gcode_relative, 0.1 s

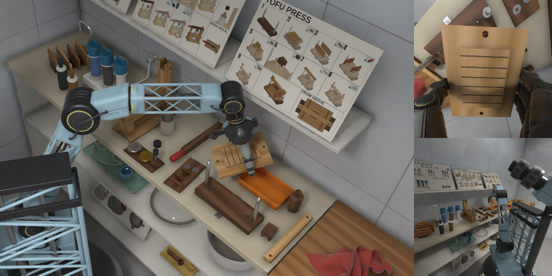R -32 -741 191, -1 -31 -95, 100 -10 3, 139, tips 0 -82 177, 30 80 179, 0 80 179, -30 80 179. Camera -1097 -153 1422, 66 -27 -70, -30 -95 9

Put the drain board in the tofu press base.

G91 G1 X-12.5 Y2.5 Z-0.2 A1.3 B-0.6 C-5.7 S124.1
